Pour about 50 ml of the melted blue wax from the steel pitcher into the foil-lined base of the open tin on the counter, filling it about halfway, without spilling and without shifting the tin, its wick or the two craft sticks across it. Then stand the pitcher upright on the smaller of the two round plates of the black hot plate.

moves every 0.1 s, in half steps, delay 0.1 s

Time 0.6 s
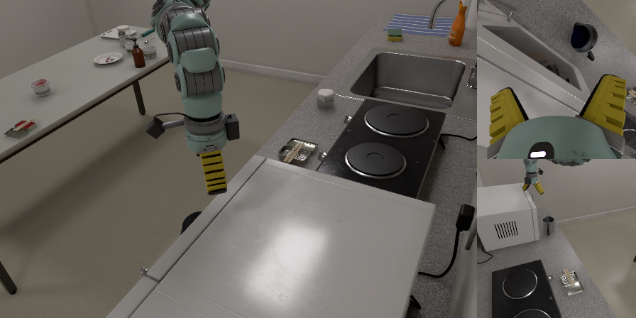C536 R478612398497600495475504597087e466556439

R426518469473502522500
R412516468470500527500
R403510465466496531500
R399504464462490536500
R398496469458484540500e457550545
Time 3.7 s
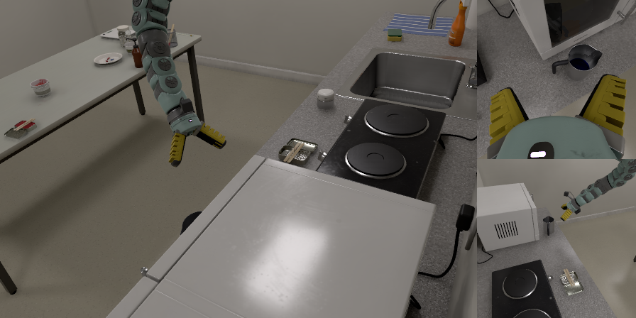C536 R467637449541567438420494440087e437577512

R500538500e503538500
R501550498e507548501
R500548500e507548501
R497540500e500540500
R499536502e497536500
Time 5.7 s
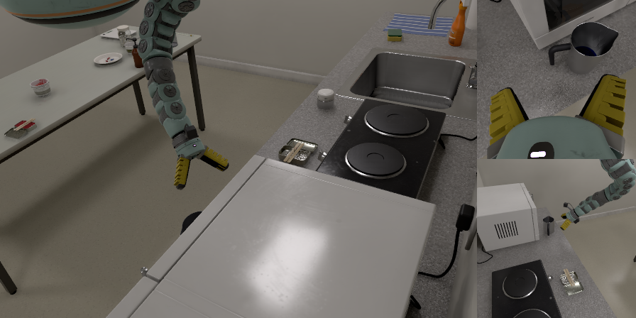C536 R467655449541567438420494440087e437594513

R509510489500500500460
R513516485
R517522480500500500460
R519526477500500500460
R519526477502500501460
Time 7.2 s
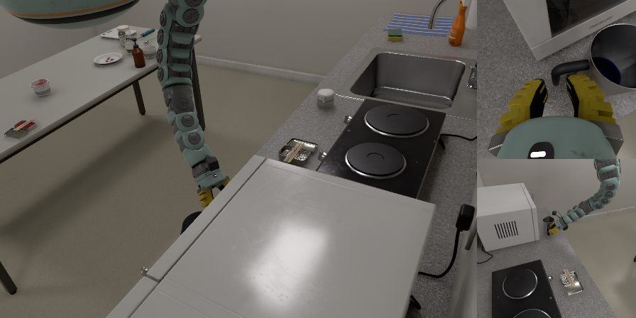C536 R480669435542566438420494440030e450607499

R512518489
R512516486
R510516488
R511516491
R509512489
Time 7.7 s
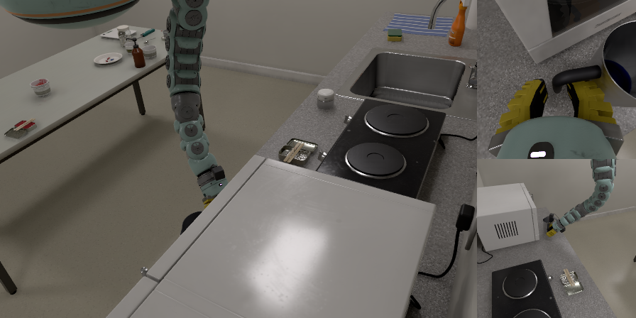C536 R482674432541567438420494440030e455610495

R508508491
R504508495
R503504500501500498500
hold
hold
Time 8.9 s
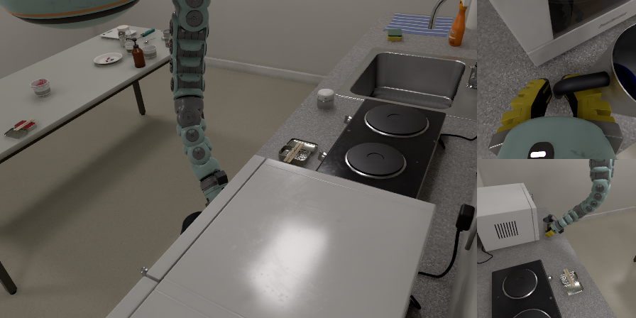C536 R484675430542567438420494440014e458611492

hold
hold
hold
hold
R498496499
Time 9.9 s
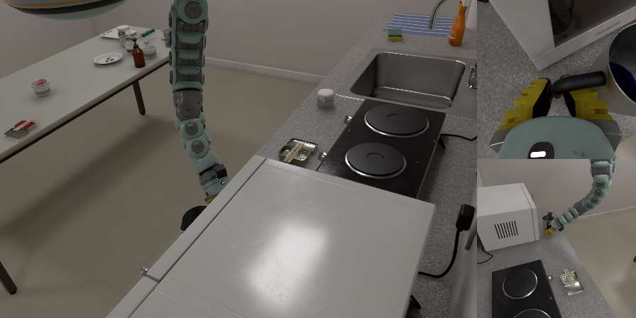C536 R484669430542567438420495440011e458605492

hold
hold
hold
hold
R501494508499498502500
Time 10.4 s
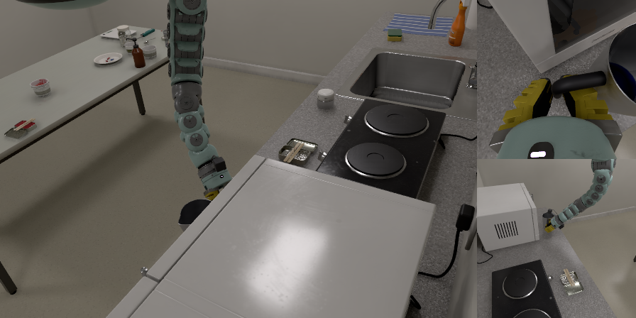C536 R484665430542567438420495440011e458601492

R502488520499494502500
R508478541501488498500
R513468558503482497500
R520458575504476495500
R523454590506474492500e452468554
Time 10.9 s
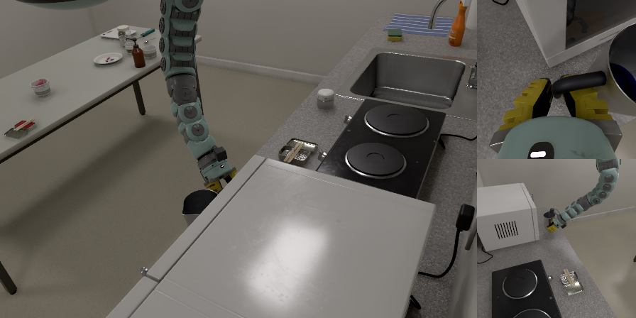C536 R485661438547567443425496434011e452599498

R524454599508472491500
R524456602508470491500
R526460603511468491500
R527462604511468491500e472468539
R527466604513468490500e480470536
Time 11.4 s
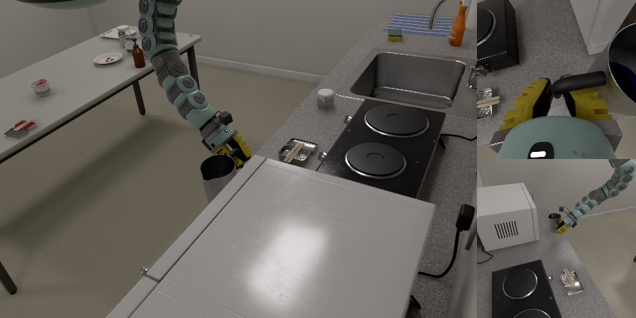C536 R491650463563568462444506417011e440589510

R527468607515468492500e483472533
R527470607516468493500e487476528
R526474609518468494500e494480529
R526476609521466494500e504484529
R526480609521466494500
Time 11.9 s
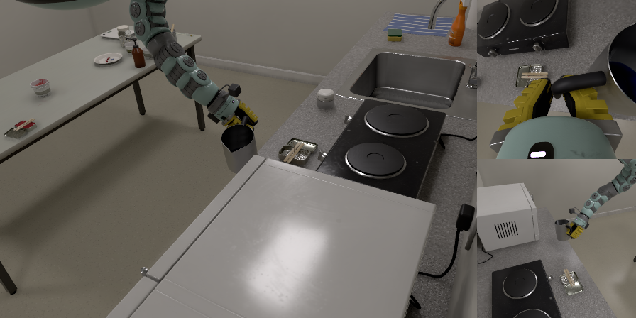C536 R497642491574567491470521407011e436582519

R526484609522468495500
R527488607524468497500
R526494606525468498500
R526500603526468501500
R526508603524468502500
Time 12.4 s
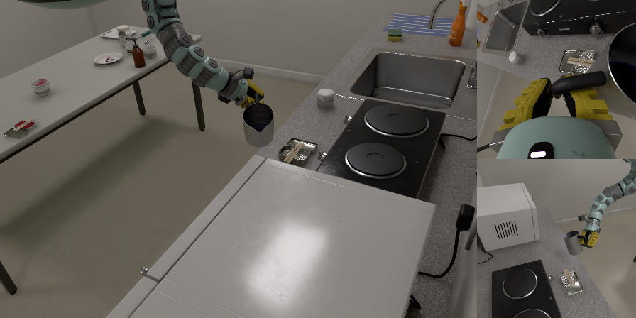C536 R504639519574563526498540408011e444581531

R527516599526470504500
R523524590526472504500e582516514
R519532579521476502500e562522500
R515536557514482502500e540526490
R509534542510486503500
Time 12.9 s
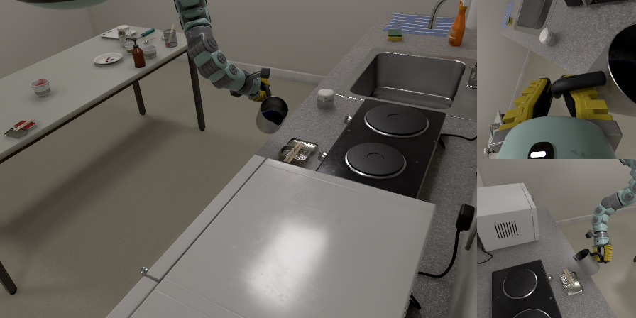C536 R510645543561556556517559421011e464585537

R508526522
R505518510502496501500
R500508506
hold
hold
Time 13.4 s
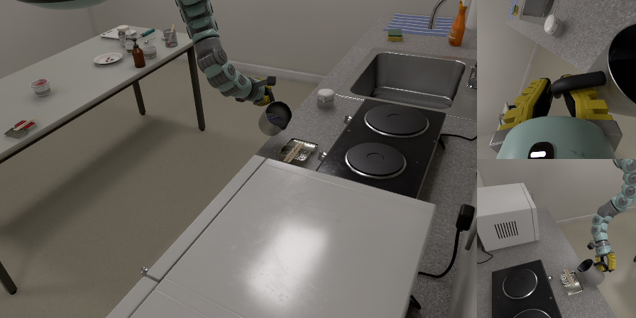C536 R511652549556554563521564426011e467589534

hold
hold
hold
R502498501500500497500
hold
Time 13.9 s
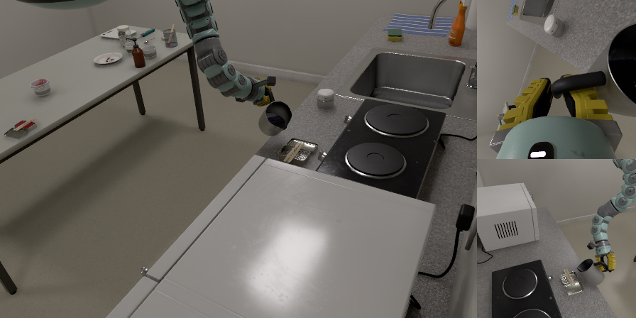C536 R511652550556554563521564426011e467589534

hold
hold
hold
hold
hold
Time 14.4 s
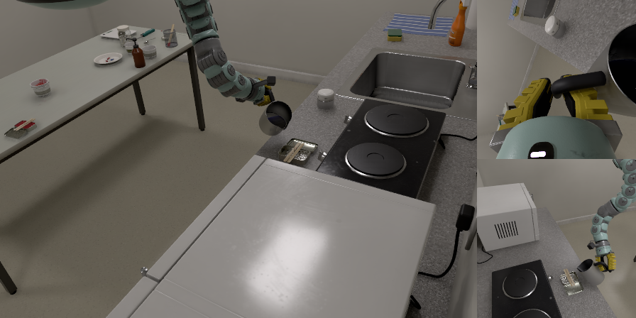C536 R511652550556553563522564426011e467589534

hold
hold
hold
R500498497502500501500
R501498496504500501500
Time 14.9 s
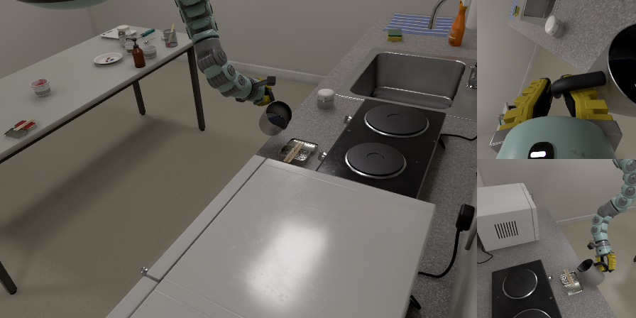C536 R511652550556553563522564426011e467589534

R504500493507500504500
R505498491513500506500
R505498488518500507500
R504498485522500508500e500522463
R504496483522500508500e494522458
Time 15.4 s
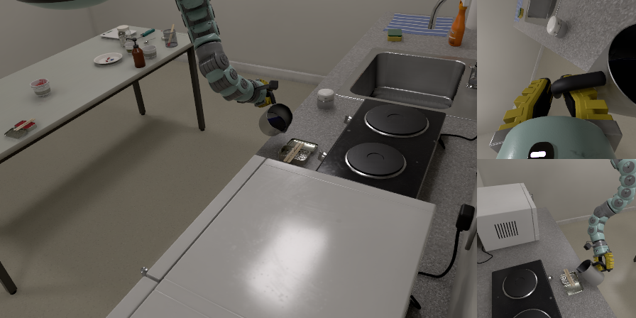C536 R512652548554549568519572433011e468592530

R506496481518500507500e494518461
R503496487516500506500
R503496490512500505500
R502496491507502504500
R504496495506502502500
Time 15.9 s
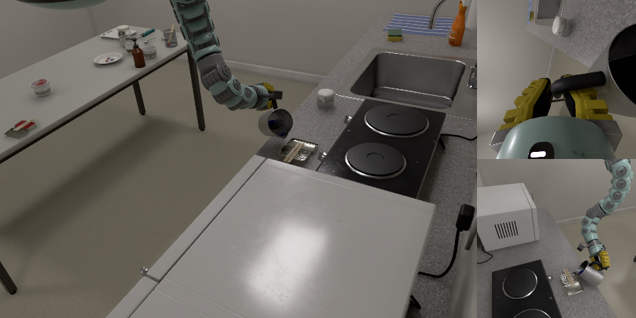C536 R513651544551541576514583446011e468596521

R501498496506500502500
R502498494504500501500
R502498494504500501500
R504498495504500501500
R503498497504500501500
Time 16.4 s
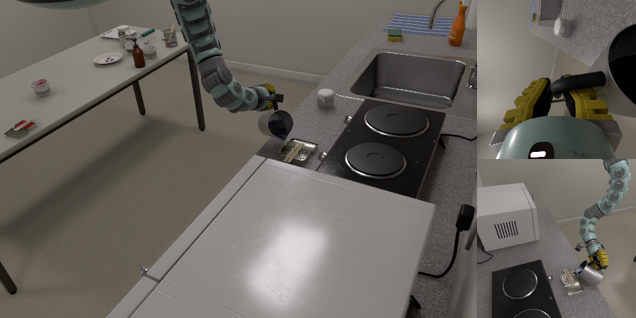C536 R513651543551538577512586450011e469597519

R500500497504500501500
R500500497
R501500498502500501500
R500498500
R500498500
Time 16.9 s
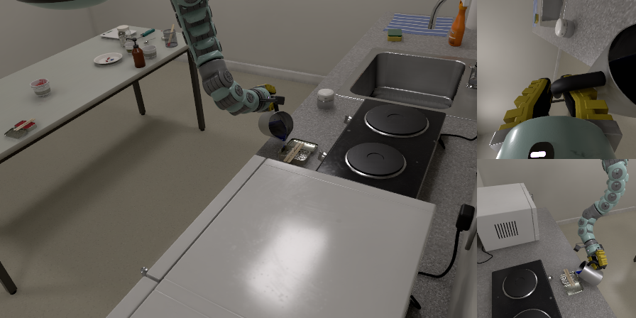C536 R514651542551536579511588453011e469598517

R501498498503500500500
hold
R500500497
hold
R501500498502500501500
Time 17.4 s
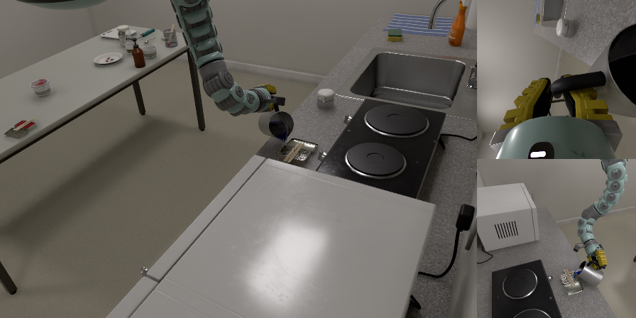C536 R514651542551534579511588455011e470599516

hold
hold
R500498497500500500500
R500498497502500501500
hold
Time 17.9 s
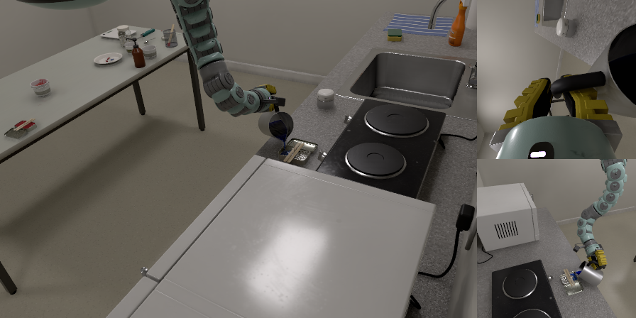C536 R514651541550534580510589456011e470599515

R501500498
R501500498501500498500
R501500498503500500500
R500498497
hold
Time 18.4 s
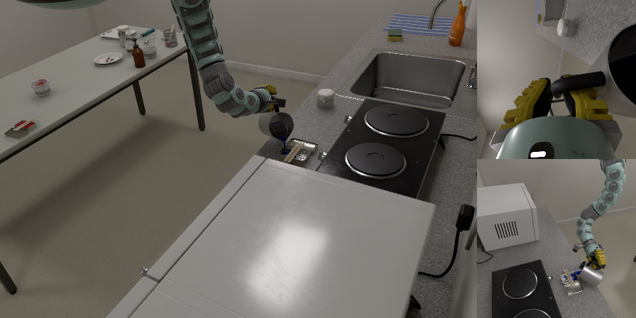C536 R514651541550532580510590457011e470599514

R501498498
R501498498502500501500
R501498498
hold
hold
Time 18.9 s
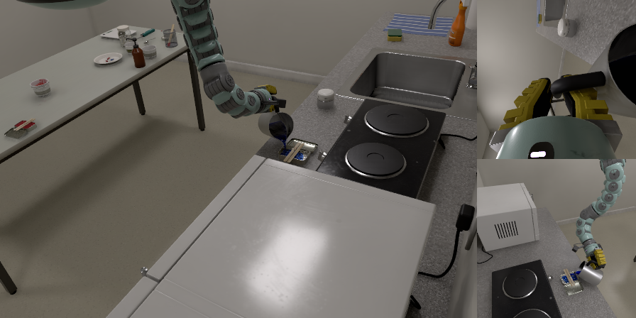C536 R514650541550532581509590458011e470599514

hold
hold
hold
hold
hold
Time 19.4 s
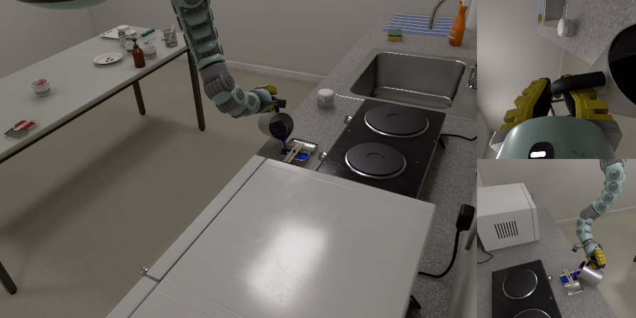C536 R514650541550532581509590458011e470599514

hold
R501500498
hold
R501500498501500498500
R500500500
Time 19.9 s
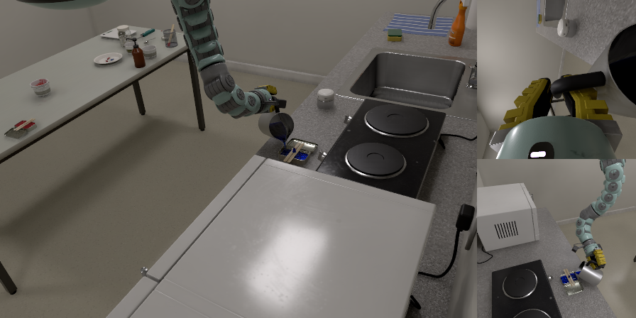C536 R514650540550532581509590458011e471600513

hold
R500502500
hold
R500500497501502498500
hold
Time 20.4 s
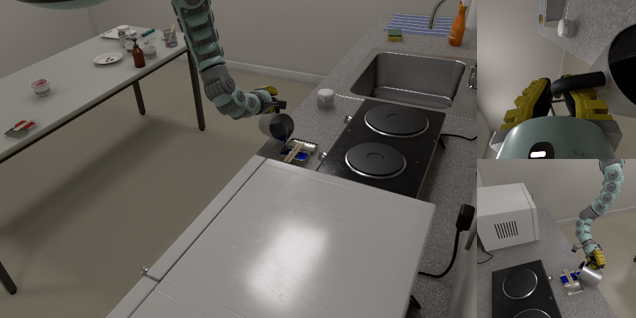C536 R515651540550531581510591459011e471600512

R500500500502500501500
hold
R501498498
hold
R501498498501500498500
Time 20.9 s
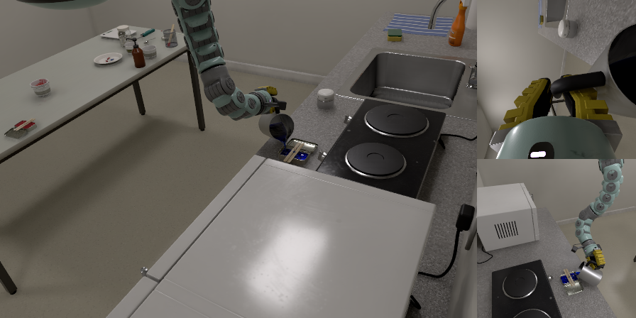C536 R515651540550530581509591460011e471600512

hold
hold
hold
hold
hold
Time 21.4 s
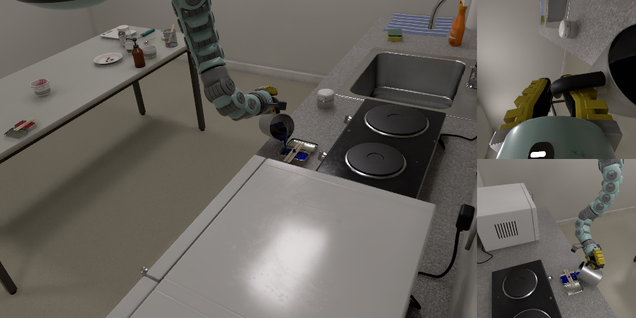C536 R515651540550530581510591461011e471600511

hold
hold
hold
hold
hold
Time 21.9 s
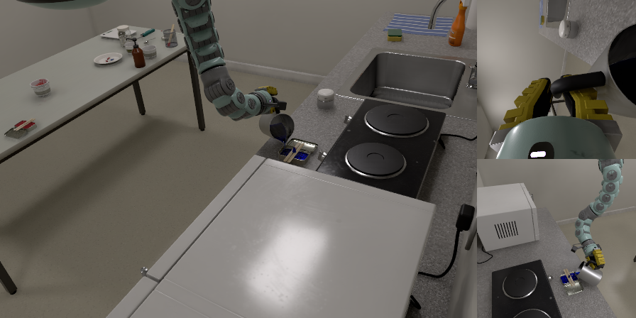C536 R515651540551530581510591461011e471600511

hold
hold
R499500502497500500500
R498502506496500499500
R497504510491500498500
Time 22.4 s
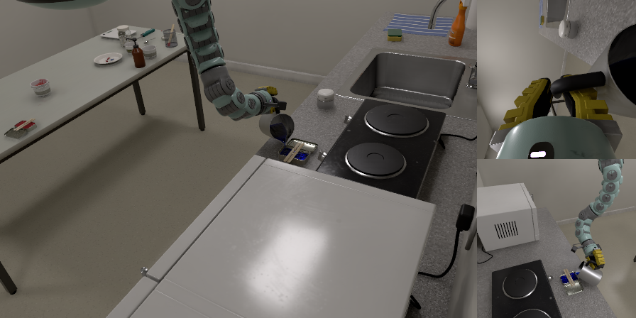C536 R515651540551530581510591460011e471600512

R495504512488500495500
R494502516484500494500
R493502518480500493500
R493502520478500492500e489482543
R494506519478500492500e492482540
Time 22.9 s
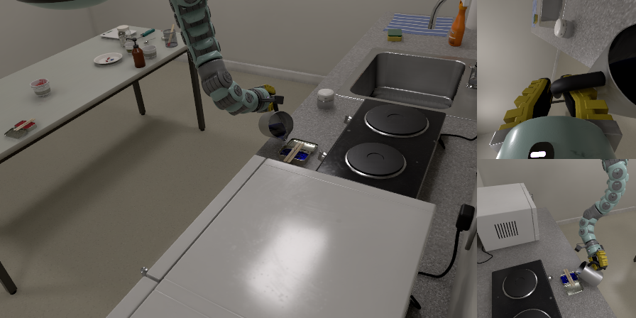C536 R513651543552538577514585449011e468598518

R497506516478500492500
R494504513481500494500
R497502510485500496500
R496500507488500495500
R498498506493500496500
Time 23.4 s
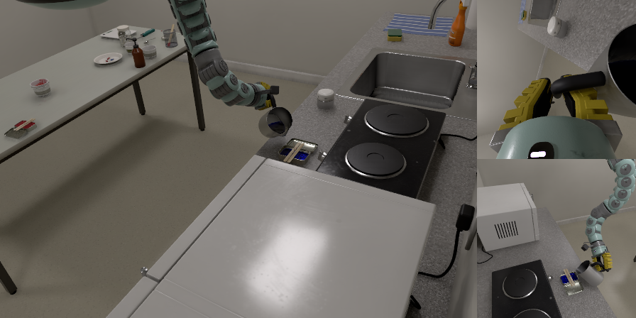C536 R512653547554547569519574435011e466594526

R499498504496500499500
R502500501
R500500500498500499500
hold
hold
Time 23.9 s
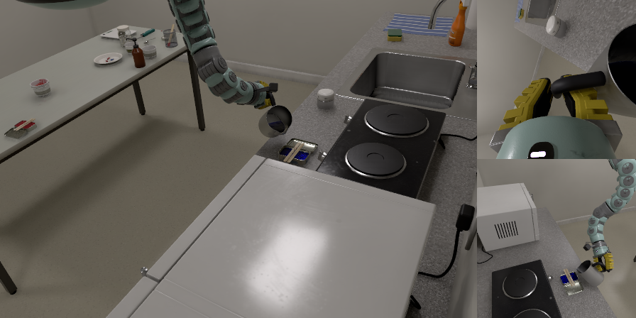C536 R512653548555549568520571432011e465593528

hold
hold
hold
hold
hold
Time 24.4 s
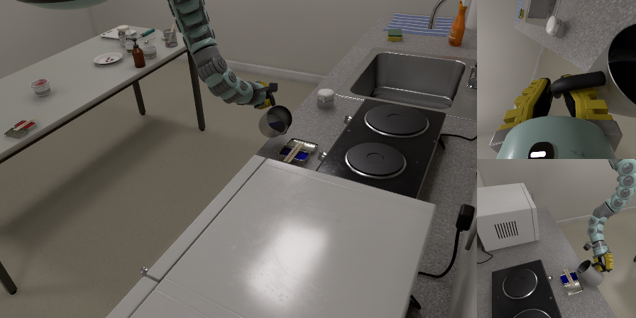C536 R512653548555549567520571432011e465593528

hold
hold
hold
hold
hold
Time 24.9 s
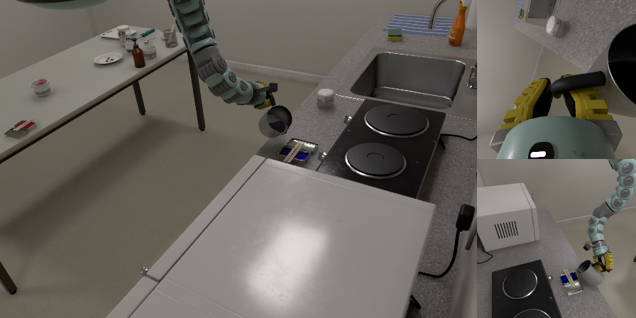C536 R512653548555549567520571432011e465593528

hold
hold
hold
hold
hold
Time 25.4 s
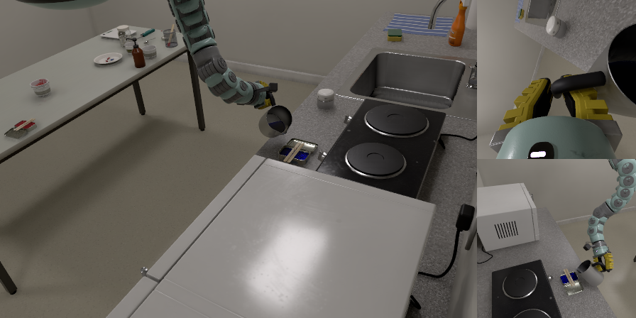C536 R512653548555549567520571432011e465593528

hold
hold
R501498498502500501500
R503498497504500501500
R504496493509500502500
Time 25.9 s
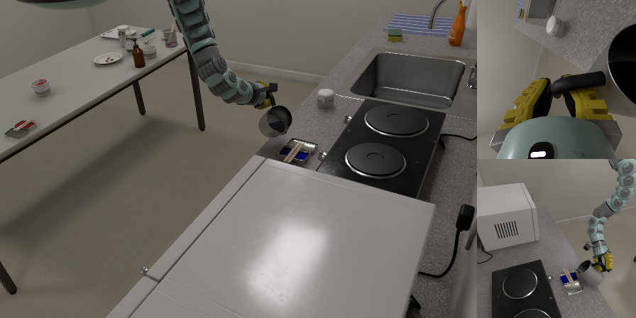C536 R512653548555549568520571433011e465593528

R503496490515500504500
R503494487520500507500
R506492484522500508500
R507492480522500508500
R507494482520500507500
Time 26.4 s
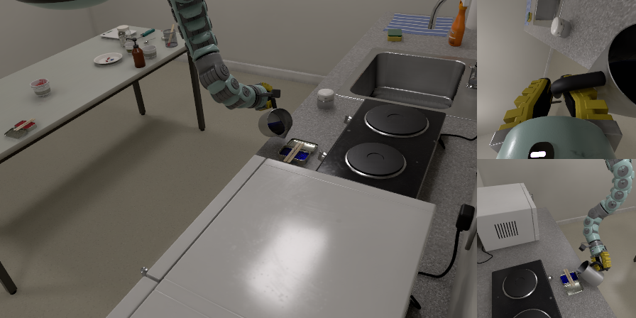C536 R513652545553541574516581444011e467596522

R506498484516500506500
R506498487512500505500
R503496490510500503500
R502498494507500501500
R502498494504500501500e511502493
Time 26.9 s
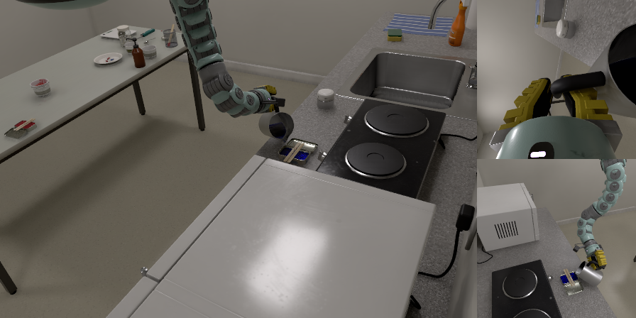C536 R514651541551533579511589456011e469600514

R501496496504500501500
R502494494506500502500
R501496496506500502500
R504494495
R501496498503500500500
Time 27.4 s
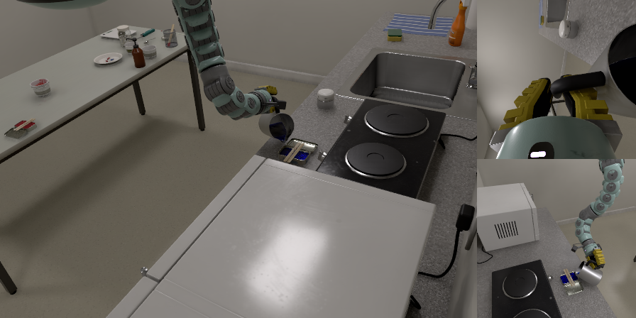C536 R515650540551530581510591461011e471600512

R501496498502500501500
R498498499502500501500
R500498500
R500500500503500500500e492504491
R501498498
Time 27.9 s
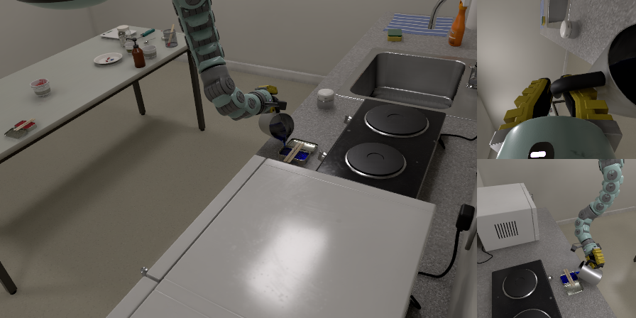C536 R515650539551529581509592462011e471600512

hold
hold
hold
hold
hold
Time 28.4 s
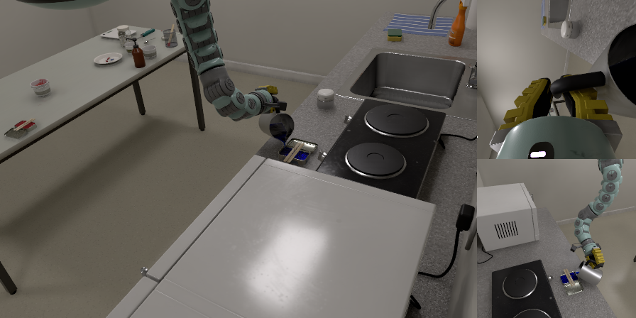C536 R515649539551528582509593463010e470601510

R500498500
hold
hold
hold
R500502503497500500500
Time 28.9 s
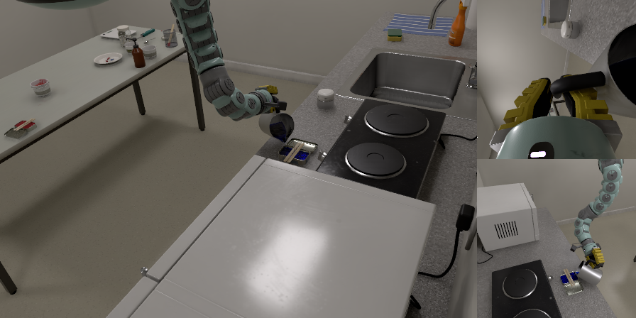C536 R515649539551528582509592463010e470601511

R499504504496500499500
R497506510491500498500
R494508513485500496500
R492506519480500493500
R492504519478500492500
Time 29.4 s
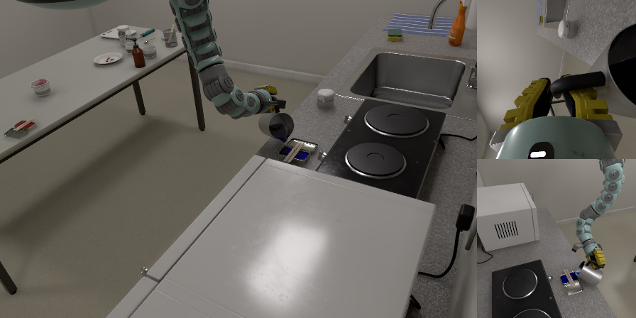C536 R514651541551532580511590457010e469600513

R493504520475500492500
R493506520475500492500
R494504519478500492500
R496504515480500493500
R497502510484500494500
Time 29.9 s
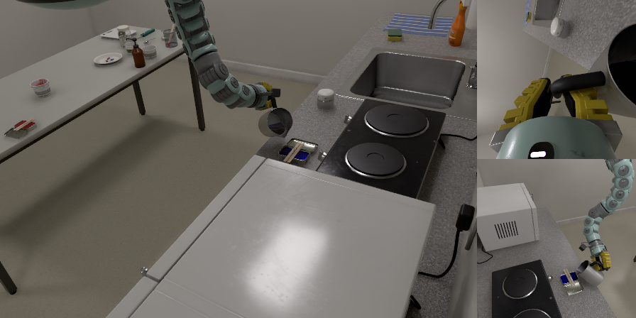C536 R512652546554544572517578440011e464596523

R495500509488500495500
R498500506491500498500
R499500504494500498500
hold
hold
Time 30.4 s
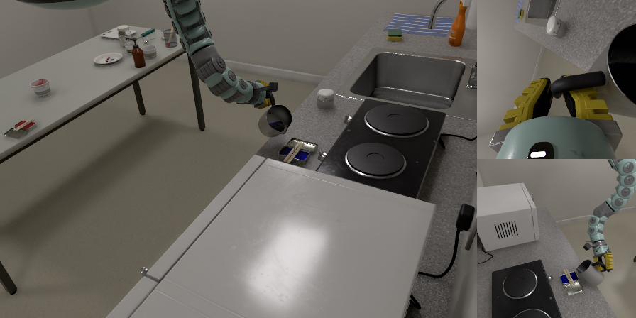C536 R512652548555549567520571432011e462593527

hold
hold
hold
hold
hold
